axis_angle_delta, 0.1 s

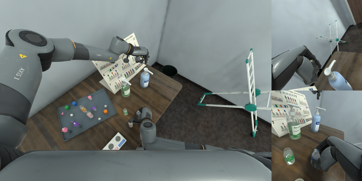R 376 -22 45, 25 39 -89, 87 -50 2, 21, tips 17 27 123, 25 66 125, 6 64 124, -14 43 57. L 660 -61 239, 10 -29 -95, -32 90 -31, 0, tips 23 -44 81, 23 -47 124, 6 -44 75, -13 -40 67. Base. Head 0 57. Camera 121 0 727, 54 0 -84, 0 -100 0

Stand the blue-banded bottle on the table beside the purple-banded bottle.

right position: -0.1 -0.1 -0.3; rotation: 0.16 0.99 -0.05 0.1; gripper: 0.6; thumb: 0.2 2.1 -0.7; index: -0.1 -1.3 -0.4; middle: 0.0 -0.9 -0.4; ring: 0.0 -0.1 0.0
left position: 0.0 0.0 0.0; thumb: 0.0 0.0 0.0; index: 0.0 0.0 0.1; middle: 0.0 0.0 0.0; ring: 0.0 0.0 0.0
base: 0.0 0.0 0.0
